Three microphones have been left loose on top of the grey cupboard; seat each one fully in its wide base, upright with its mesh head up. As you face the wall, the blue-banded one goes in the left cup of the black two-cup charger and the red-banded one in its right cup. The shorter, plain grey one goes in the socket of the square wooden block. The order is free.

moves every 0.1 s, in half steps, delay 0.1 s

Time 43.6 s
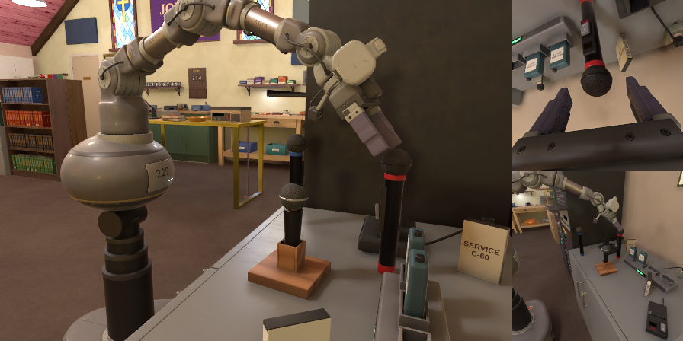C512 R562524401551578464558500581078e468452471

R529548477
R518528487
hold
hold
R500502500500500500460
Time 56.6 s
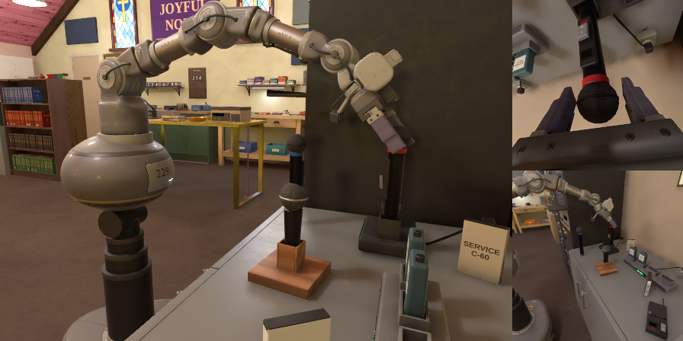C512 R576525421551578463558500581067e476455484

R459442529
R441426542502498501500
R421430560502494501500
R400442576502492504500
R387466589503488505500
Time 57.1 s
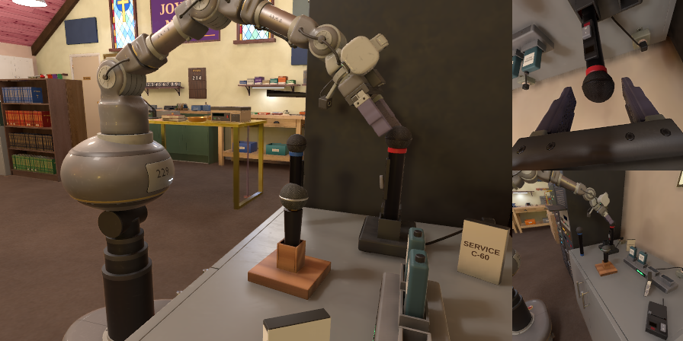C512 R569516427552578464558500582067e471440488

R379484596502486507500
R375500597504484508500
R374510602504482508511
R374516602505482507500
R376520600505482507500
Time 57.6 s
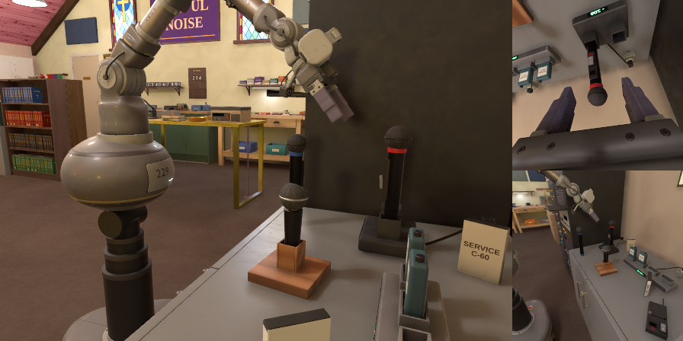C512 R548512444552579469551500586067e455419496

R379524596505484507500
R388530592504486508500
R409534575503488505500
R433536554
R462528531
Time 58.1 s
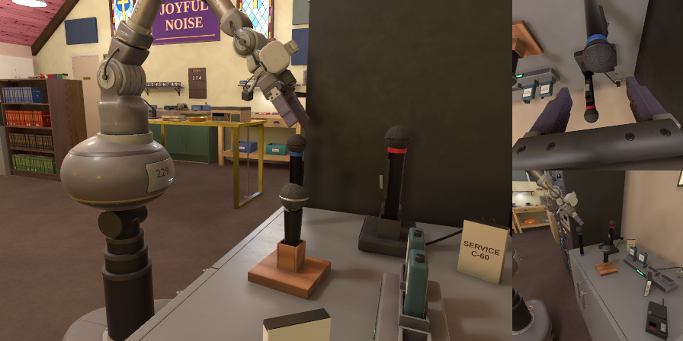C512 R526516461552582476542500591078e441408501

R480518515
hold
hold
hold
hold
